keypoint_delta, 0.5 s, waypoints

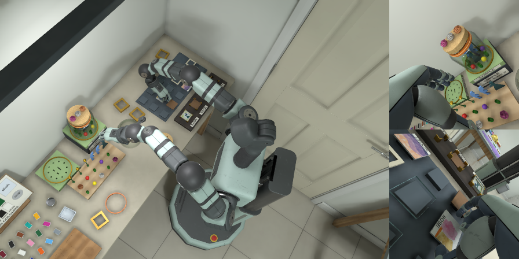R 33 1509 822, 0 100 0, 83 0 -56, 36, tips 13 6 94, 13 73 95, 5 37 62, -8 34 56. L -156 1259 475, 0 100 0, 96 0 -28, 81, tips 13 10 103, 18 -89 104, 3 -89 105, -11 -90 102. Base. Camera 1526, 13 91 39, 99 -14 0

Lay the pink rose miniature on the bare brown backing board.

R500505500505499496493500504t500505497i500495497m500500500r500500500 L500500500
